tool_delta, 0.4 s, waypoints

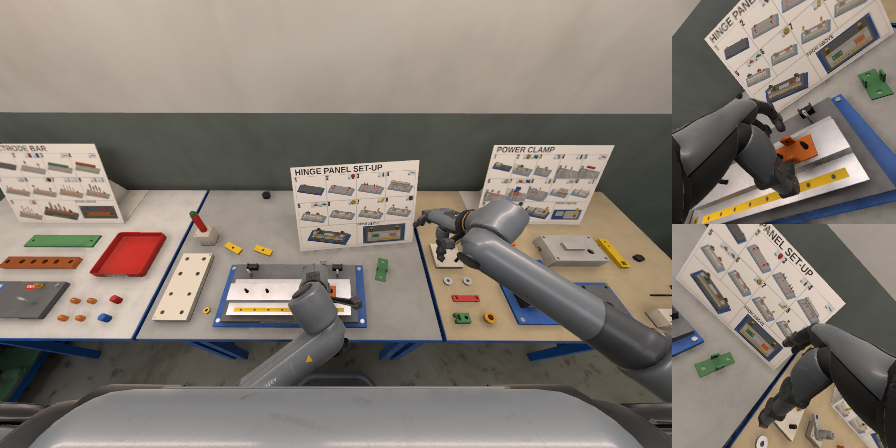R 264 524 356, 1 100 0, -26 0 97, 96, tips 17 -13 122, 29 106 123, 6 107 125, -18 107 121. L -40 617 248, 2 100 2, 15 2 -99, 30, tips 17 -14 108, 27 -78 109, 6 -44 68, -13 -41 61. Base. Head 0 52. Camera 715, 0 79 61, 100 0 0

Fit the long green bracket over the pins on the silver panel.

R500500500500500500500t500500500i500500500m500500500r500500500 L546478447499500542502t500502502i500498502m500500506r500501505 B500500500
